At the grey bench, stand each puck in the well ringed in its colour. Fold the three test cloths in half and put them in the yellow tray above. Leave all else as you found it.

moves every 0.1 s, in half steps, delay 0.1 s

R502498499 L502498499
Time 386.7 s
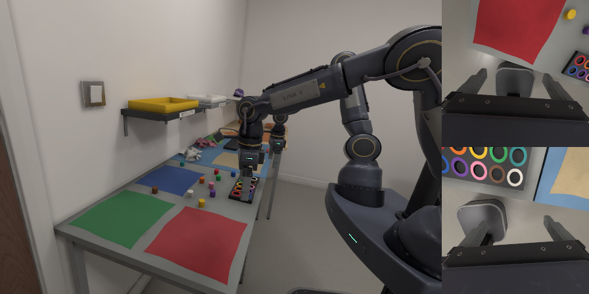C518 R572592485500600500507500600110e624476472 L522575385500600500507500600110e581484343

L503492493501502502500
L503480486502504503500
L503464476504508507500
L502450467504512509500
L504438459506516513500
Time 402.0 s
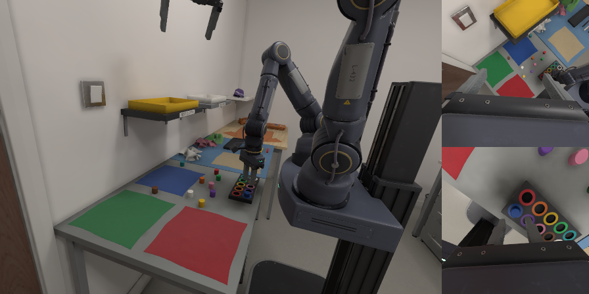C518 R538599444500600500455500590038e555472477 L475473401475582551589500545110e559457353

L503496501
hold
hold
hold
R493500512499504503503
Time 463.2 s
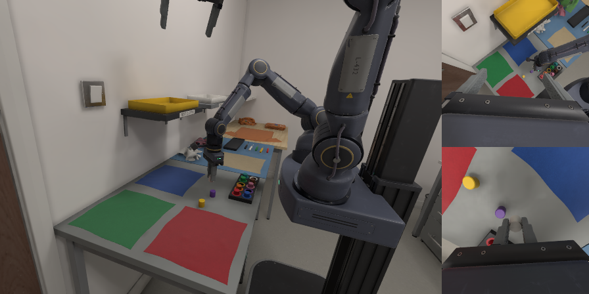C518 R500604456499600500455500589023e540488489 L475472401475582551589500545110e560454353

R592500556
R594498558
R594498558
R594500555e542470530
R591500555e537476526
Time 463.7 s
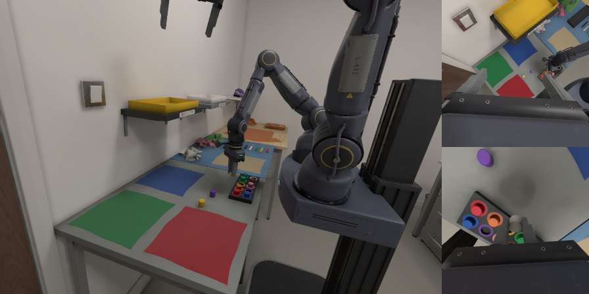C518 R524604471499600500455500589023e551478496 L475472401475582551589500545110e560454353

R592500556
R591500557
R584504550
R575510544
R553522530
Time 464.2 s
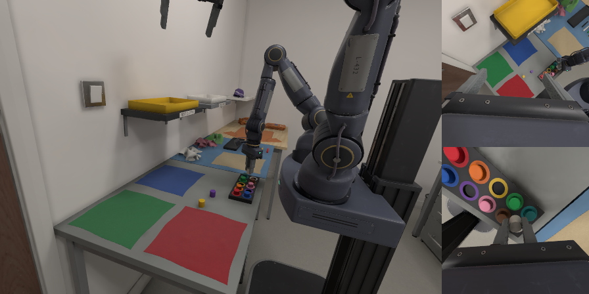C518 R546605485499600499455500589023e560471500 L475472401475582551589500545110e560454353

R534532518
R517532508e443524418
R507522503e459524438
R501512502e479514468
Re493504486
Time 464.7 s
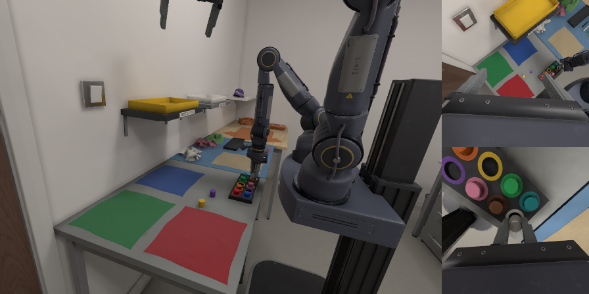C518 R552612488500600500455500589023e550475485 L475472401475582551589500545110e560454353

hold
hold
R502502499500502500500
R502506499
R501510497e484514479
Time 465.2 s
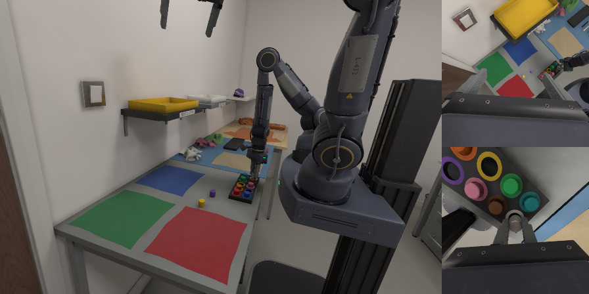C518 R552612488500600500456500590023e549476483 L475472401474582551589500545110e560454353

R502512499e481516474
R502512499e482516476
R501510502e485516481
R501508502
R502504499
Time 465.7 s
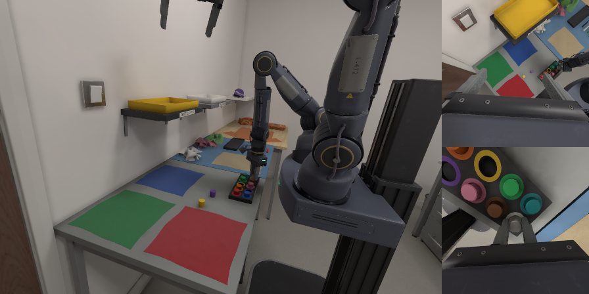C518 R552615488500600500456500590023e545479477 L475472401475582551589500545110e560454353

R502502499
hold
R503500501
hold
R503500501500500500513
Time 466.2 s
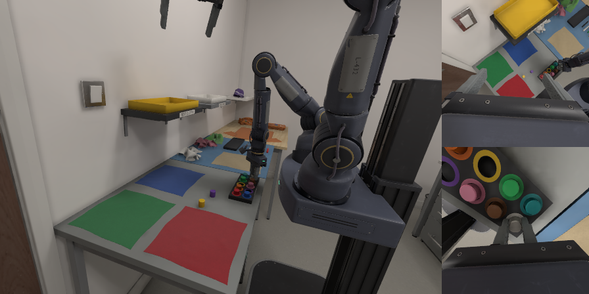C518 R552616488500600500456500590023e544480476 L475472401475582551589500545110e560454353

hold
hold
hold
hold
hold
R502484499
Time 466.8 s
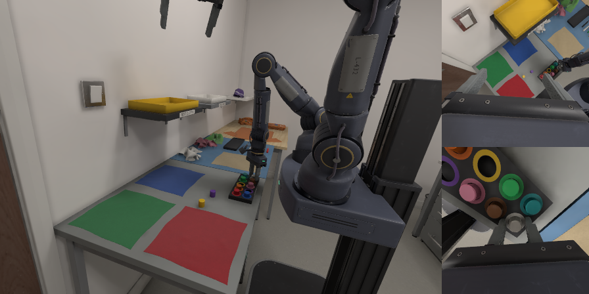C518 R552616488500600500456500590036e544480476 L475472401475582551589500545110e560454353

R502470496
R498456494
R489452488
R468458473
R450472454500500500505
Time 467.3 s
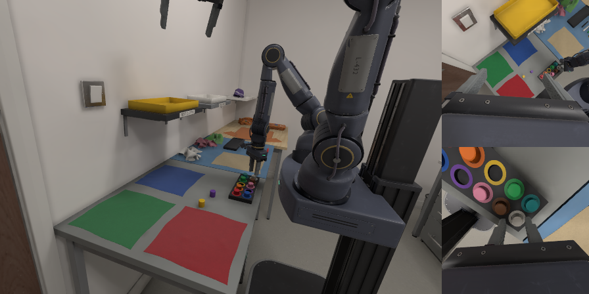C518 R550607486500600500456500590036e556471492 L475472401475582551589500545110e560454353

R437486434
R434496429500500500509
R430500427e462526482
R429500425e462530482
R428500428e463530477
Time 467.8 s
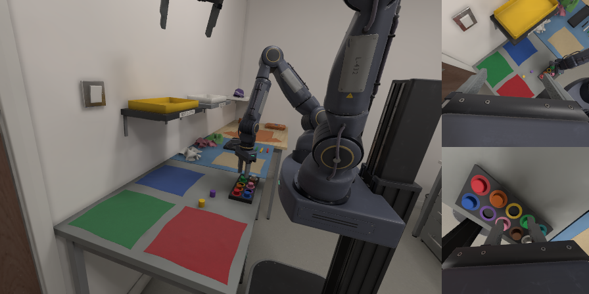C518 R533604469500600501456499590045e554474495 L475472401474582551589500545110e560454353

R428500428e462530468
R428500428e461530466
R430500427e462534465
R431500428e464536464
R427498426e465538461
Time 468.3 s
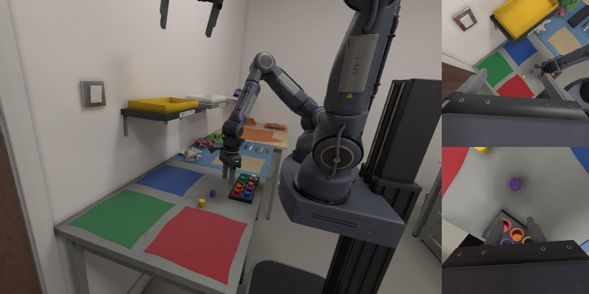C518 R514605450500600500456500590045e544482487 L475472401474582551589500545110e560454353

R428498428e467540457
R428500428498498501500e467544454
R434506433
R439512437
R455530453
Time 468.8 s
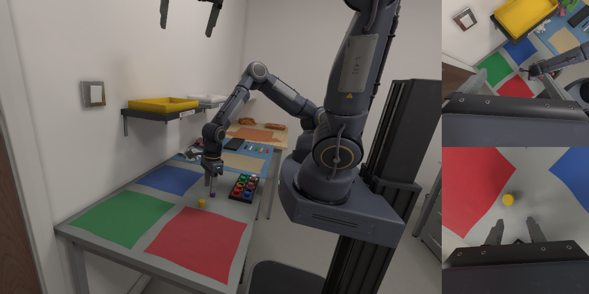C518 R496606431500600500456500590045e536493476 L475472401474582551589500545110e560454353

R472542473
R489548491
R497540499
R501528502
R503518501
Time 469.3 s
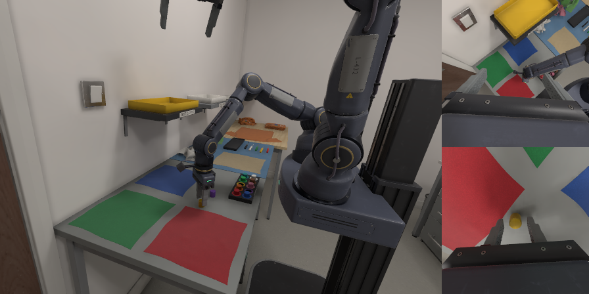C518 R490615426500600500456500590045e531504468 L475472401475582551589500545110e560454353

R503510501
hold
hold
R503498501500500500473
hold
hold
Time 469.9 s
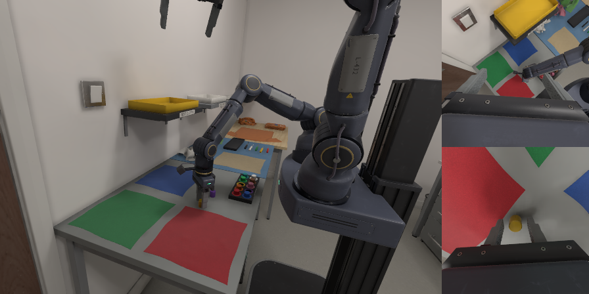C518 R490618426500600500456500590045e530506468 L475472401475582551589500545110e560454353

hold
hold
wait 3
R501484502
R501468502
R504450502
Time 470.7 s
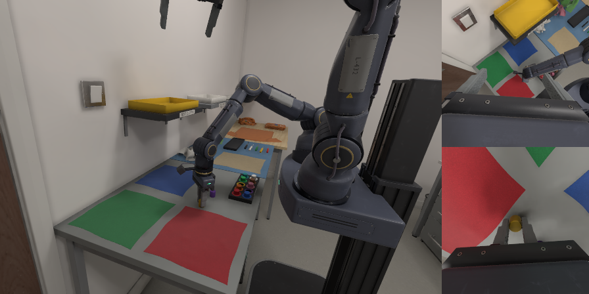C518 R490618426500600500456500590024e530505468 L475472401475582551589500545110e560454353

R510444508
R529446529
R552460550
R565478565e528452553
R571490571502502499500
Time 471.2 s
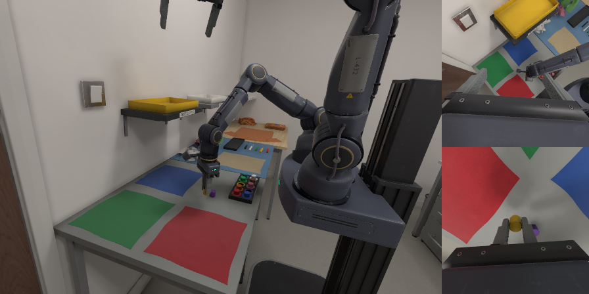C518 R496605431500600500456500590024e535493474 L475472401475582551589500545110e560454353

R574498571
R574500571
R574500571
R572498570
R574498571
